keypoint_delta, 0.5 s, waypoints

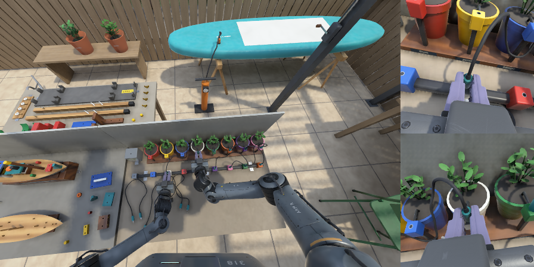R -13 825 232, -10 49 87, 99 1 11, 14. L -212 896 117, -9 49 87, 100 0 10, 13. Base. Head 0 66. Camera 957, 0 91 41, 100 0 0

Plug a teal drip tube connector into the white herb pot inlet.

R500501500514503500487502498 L500501501487504496513504498 B500500500
